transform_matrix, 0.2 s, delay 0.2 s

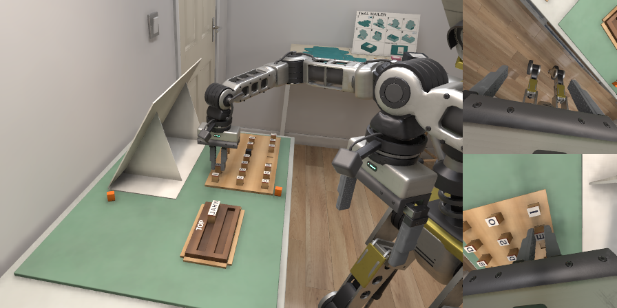R 444 -386 45, 0 0 -100, 87 -50 0, 17. L 381 135 237, 0 0 -100, 0 -100 0, 110. Base. Camera 703 431 570, -30 -82 -49, -95 32 3
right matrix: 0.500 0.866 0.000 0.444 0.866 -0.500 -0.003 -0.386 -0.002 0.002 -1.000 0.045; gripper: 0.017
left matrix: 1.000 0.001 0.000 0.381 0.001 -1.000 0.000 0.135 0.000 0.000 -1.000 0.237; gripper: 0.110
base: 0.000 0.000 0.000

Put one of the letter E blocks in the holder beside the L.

right matrix: 0.500 0.866 0.001 0.462 0.866 -0.500 -0.003 -0.341 -0.002 0.002 -1.000 0.086; gripper: 0.000
left matrix: 1.000 0.001 0.000 0.381 0.001 -1.000 -0.001 0.135 0.000 0.001 -1.000 0.237
